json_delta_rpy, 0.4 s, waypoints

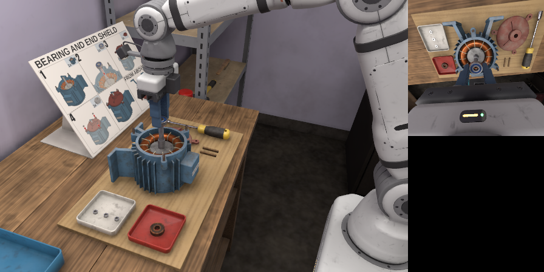R 595 89 198, -1 0 -100, 13 -99 0, 30. Camera 227 622 602, 35 -74 -57, -89 -46 5

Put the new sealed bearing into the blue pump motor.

{"arm": {"position": {"x": -0.5, "y": 0.1, "z": -12.1}, "grip": 0.01}}
